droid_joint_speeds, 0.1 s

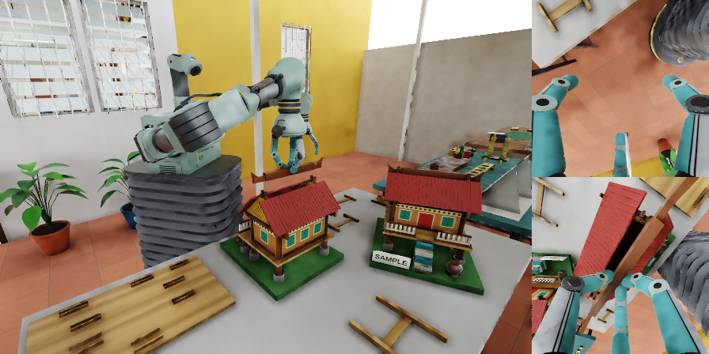R joints 108 40 -80 97 -127 139 45, 480 -212 313, 0 0 -100, -79 61 0, 9, tips 0 -19 147, 6 6 145, -8 6 144. L joints 130 63 -126 108 -106 103 -120, 435 380 215, 0 0 -100, -60 -80 -1, 129, tips 0 73 146, 63 -36 146, -63 -36 147. Torso joints 316. Base. Camera 612 -908 530, -26 91 -33, 96 27 -2

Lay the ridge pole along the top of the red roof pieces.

[-0.05, -0.01, 0.01, 0.03, -0.01, -0.03, 0.05, 1.00, 0.000, 0.000, 0.000, 0.000, 0.000, 0.000, 0.000, 0.000, 0.000, 0.00, 0.00, 0.00, 0.00, 0.00, 0.00, 0.00, 0.09, 0.000, 0.000, 0.000, 0.000, 0.000, 0.000, 0.000, 0.000, 0.000, 0.000, 0.000, 0.000, 0.00]
